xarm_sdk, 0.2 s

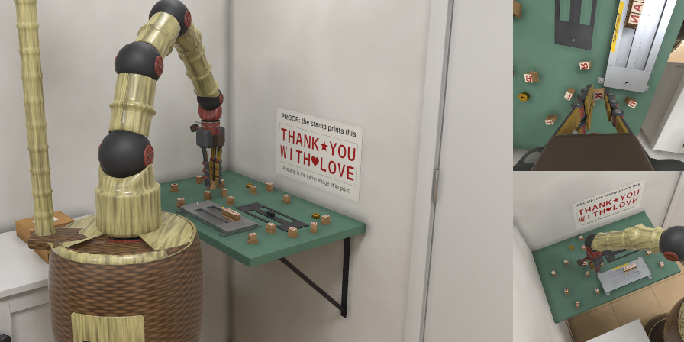R 643 -120 86, 1 0 -100, -80 60 -1, 21. Camera -1448 -416 723, 96 7 -28, 7 -100 1
arm.set_servo_cartesian([642.8, -119.7, 85.8, -179.5, 0.4, -127.0])
arm.set_gripper_position(135)

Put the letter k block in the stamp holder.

arm.set_servo_cartesian([588.2, -142.9, 86.2, -180.0, 0.0, -132.0])
arm.set_gripper_position(66)
